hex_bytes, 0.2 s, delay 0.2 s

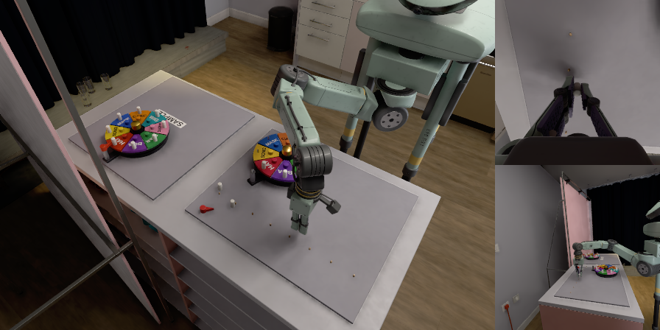R 140 786 527, 0 100 -1, 54 1 84, 11. Base. Camera 855, -1 72 69, 100 1 0

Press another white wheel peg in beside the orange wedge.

9499FF76E800800800FF9800800800
